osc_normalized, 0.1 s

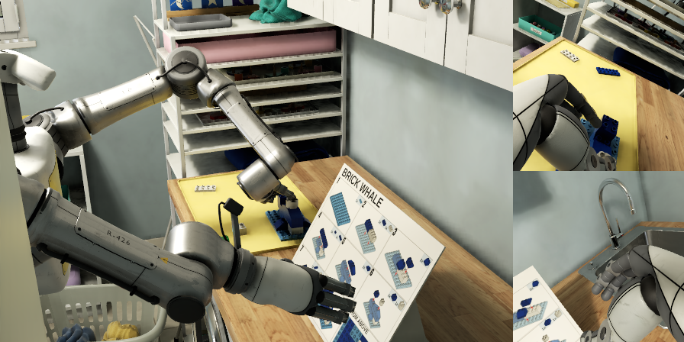R 536 -515 244, 67 47 -57, 57 -82 0, 49, tips 13 18 134, 25 83 135, 7 84 136, -11 84 131. L 675 192 98, 76 33 -56, 47 -87 14, 25, tips 14 -22 134, 16 -80 135, 7 -47 80, -11 -43 71. Base. Camera 220 -1362 796, 22 90 -36, 97 -25 -4

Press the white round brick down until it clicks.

[0.000, 0.000, 0.000, 0.000, 0.000, 0.000, 0.05, 0.000, 0.000, 0.000, 0.000, 0.000, 0.000, 0.000, 0.000, 0.000, 0.000, 0.000, 0.000, -0.002, 0.001, -0.025, 0.000, 0.000, 0.000, 0.51, 0.000, 0.000, 0.000, 0.000, 0.000, 0.000, 0.000, 0.000, 0.000, 0.000, 0.000, 0.000, 0.000, 0.000, 0.000]
